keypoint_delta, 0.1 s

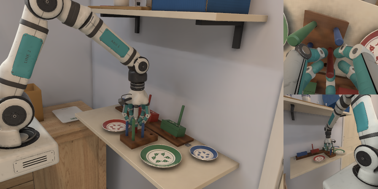R -6 453 982, 0 100 0, 4 0 100, 28, tips 0 -22 147, 21 -7 146, 13 18 146, -13 18 146, -20 -7 147. Base. Camera 534, 1 32 95, 100 -4 0

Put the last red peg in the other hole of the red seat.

R500500500500500505500500495t500504500i497501500m498497500r502498500l504501500
